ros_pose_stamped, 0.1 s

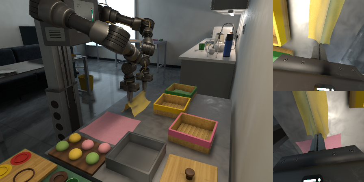R 413 -62 90, 0 0 -100, 97 -24 0, 2. L 459 135 89, 0 0 -100, -97 23 0, 2. Base. Camera 712 -993 548, -25 89 -38, 96 26 -1
right_pose: {position: {x: 0.4127, y: -0.0623, z: 0.0900}, orientation: {x: 0.787, y: 0.617, z: 0.001, w: 0.000}}
right_gripper: {position: 0.0020}
left_pose: {position: {x: 0.4585, y: 0.1349, z: 0.0894}, orientation: {x: 0.619, y: -0.785, z: 0.001, w: 0.000}}
left_gripper: {position: 0.0020}
base: {forward: 0.0000, left: 0.0000, turn_left: 0.000}

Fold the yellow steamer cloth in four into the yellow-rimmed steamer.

right_pose: {position: {x: 0.4318, y: -0.0661, z: 0.1074}, orientation: {x: 0.784, y: 0.620, z: 0.001, w: 0.000}}
right_gripper: {position: 0.0004}
left_pose: {position: {x: 0.4783, y: 0.1321, z: 0.1068}, orientation: {x: 0.620, y: -0.785, z: 0.000, w: -0.001}}
left_gripper: {position: 0.0000}
